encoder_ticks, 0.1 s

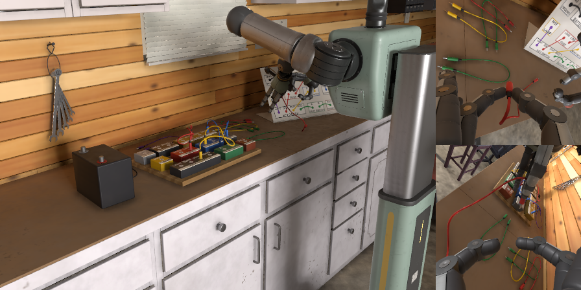R joints 66 72 -70 90 -53 46 71, 547 -285 201, 14 86 -48, 60 31 73, 20, tips 0 -20 128, 23 102 129, 0 18 131, -23 103 129. L joints 111 7 -112 108 -43 -23 -84, 544 -153 210, 50 -45 -74, -16 -89 43, 5, tips 0 13 144, 23 -84 143, 0 -10 146, -23 -78 145. Torso joints 834. Base. Camera -611 1358 658, 67 -66 -33, -70 -71 -2
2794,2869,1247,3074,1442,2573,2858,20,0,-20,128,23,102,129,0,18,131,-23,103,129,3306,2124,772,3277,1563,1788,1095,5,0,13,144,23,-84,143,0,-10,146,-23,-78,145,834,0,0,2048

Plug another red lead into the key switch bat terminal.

2867,2861,1165,2985,1359,2612,2582,20,0,-21,129,23,102,129,0,18,130,-23,102,129,3299,2081,771,3235,1563,1793,1102,0,0,-9,132,23,-89,140,0,24,124,-23,-78,145,833,0,0,2048
